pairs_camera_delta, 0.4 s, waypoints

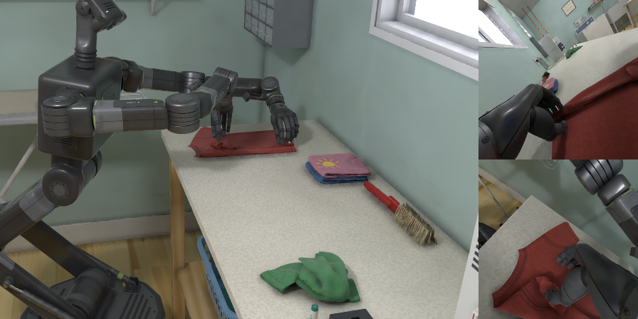R -76 -82 2006, 0 98 17, -15 -17 97, 60, tips 15 9 125, 21 84 125, 4 84 125, -13 85 121, -28 87 109. L 147 -67 2025, 10 100 -2, -27 4 96, 24, tips 15 -27 124, 21 -67 125, 4 -67 125, -12 -67 122, -28 -69 109. Base. Camera 1638, 3 -91 -40

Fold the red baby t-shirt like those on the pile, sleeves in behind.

R: position x=+4 y=-13 z=-35 rotation rx=+7.8 ry=-0.3 rz=+1.4 grip=-1 thumb thumb_x=+0 thumb_y=+0 thumb_z=+0 index index_x=+0 index_y=+0 index_z=+1 middle middle_x=+0 middle_y=+0 middle_z=+0 ring ring_x=+0 ring_y=+0 ring_z=+0 little little_x=+0 little_y=+0 little_z=+0 | L: position x=-9 y=-13 z=+28 rotation rx=+12.0 ry=-1.1 rz=+3.5 grip=+1 thumb thumb_x=+0 thumb_y=+0 thumb_z=+0 index index_x=+0 index_y=-1 index_z=+0 middle middle_x=+0 middle_y=+0 middle_z=+0 ring ring_x=+0 ring_y=+0 ring_z=+0 little little_x=+0 little_y=+0 little_z=+0 | base forward=+0 left=+0 turn_left=+0.0
